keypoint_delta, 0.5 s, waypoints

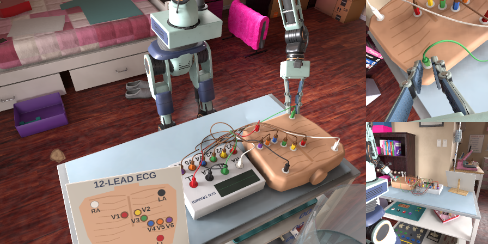R 431 745 854, -1 79 -61, -100 -2 -2, 21. Base. Camera 860, 0 69 72, 100 0 0

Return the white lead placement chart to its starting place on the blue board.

R498463510500500501500500501 B500500500
